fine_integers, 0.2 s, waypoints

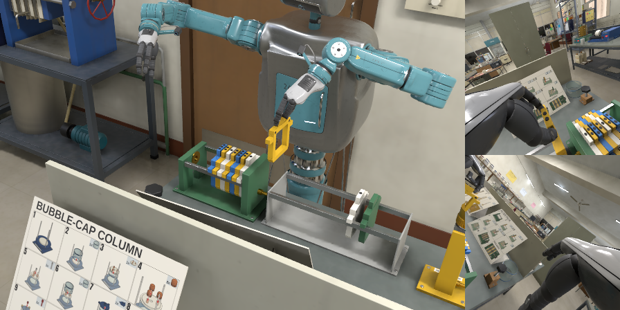R 560 -325 351, 42 23 -88, 77 42 48, 96, tips 15 -12 123, 21 106 124, 4 106 125. L 539 129 324, 8 -37 -92, -100 -5 -7, 24, tips 16 -20 124, 15 -74 126, 7 -45 63. Base. Camera 1632 666 961, -72 -45 -53, -55 84 2
55988,-32484,35098,14376,24294,6194,9600,1503,-1203,12307,2121,10567,12424,405,10635,12532,53928,12929,32445,20745,-20092,4757,2415,1572,-2028,12434,1504,-7417,12551,663,-4469,6307,0,0,0

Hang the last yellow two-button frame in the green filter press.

55965,-32508,35108,14375,24300,6208,9600,1500,-1198,12309,2123,10560,12426,403,10630,12534,54140,7342,32429,20734,-20096,4796,920,1664,-3156,12221,1624,-6310,12351,662,-4471,6334,-1,5,0
